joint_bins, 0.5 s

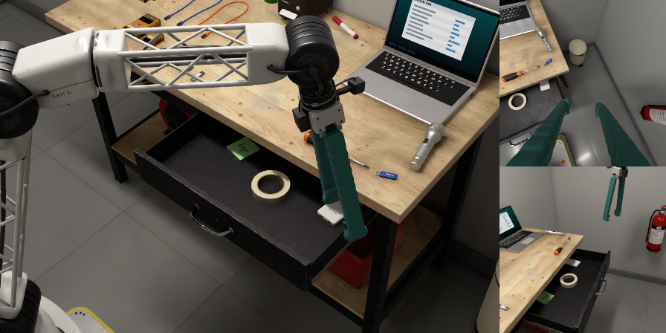R joints 44 14 79 -2 77 -14, 628 -573 353, 11 -15 -98, -50 -86 8, 88. Torso joints 182. Camera -112 -1041 1383, 50 49 -72, 66 -75 -5

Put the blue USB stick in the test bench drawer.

98 139 132 109 97 214 56 128
